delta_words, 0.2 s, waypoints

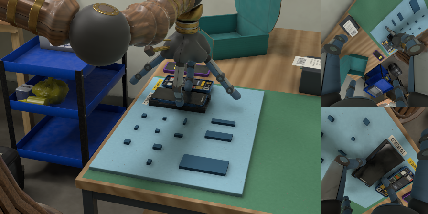R 71 588 1186, 0 100 0, 28 0 96, 73, tips 0 -47 179, 146 0 157, 0 46 179, -143 0 160. L 231 180 1306, 0 100 0, -22 0 -98, 195, tips 0 110 179, 110 0 179, 0 -110 179, -110 0 179. Camera 629, 0 47 88, 100 -1 0

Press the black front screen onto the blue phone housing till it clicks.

R right 1 away 2 close 1t500500500i500500500m500500500r496500496 L right 0 tipaway 0
